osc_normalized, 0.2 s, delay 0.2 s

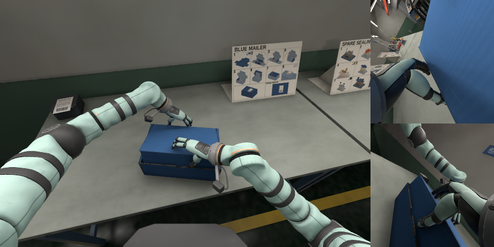R 356 7 997, 17 46 -87, 55 69 46, 70, tips 12 -1 105, 17 83 105, 3 81 105. L 538 27 935, 10 -1 -100, 9 100 0, 71, tips 13 3 105, 17 -81 105, 4 -81 105. Base. Head 0 45. Camera 103 -1 1443, 66 0 -75, 0 -100 0

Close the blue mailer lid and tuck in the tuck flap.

[-0.063, -0.037, -0.029, 0.002, 0.241, -0.112, -0.71, 0.014, -0.010, 0.000, 0.000, 0.000, 0.000, 0.006, 0.003, 0.000, 0.000, 0.000, 0.000, 0.000, 0.000, 0.000, -0.76, 0.000, 0.000, 0.000, 0.000, 0.000, 0.000, 0.000, 0.000, 0.000, 0.000, 0.000, 0.000, 0.000, 0.000]
